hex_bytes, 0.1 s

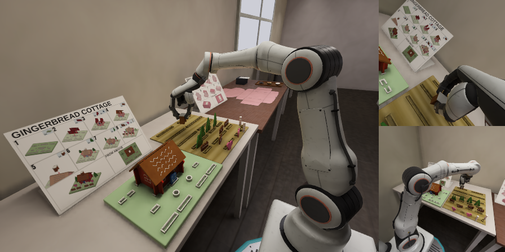R -52 353 812, -3 100 1, -97 -3 25, 22, tips 21 46 176, 33 89 177, 9 89 178, -14 60 80, -31 59 72. Base. Camera 482, -2 46 89, 100 5 0

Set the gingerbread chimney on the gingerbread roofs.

8D981A78D7FF802715F20800800800800800800800800800800800800800800800800800800
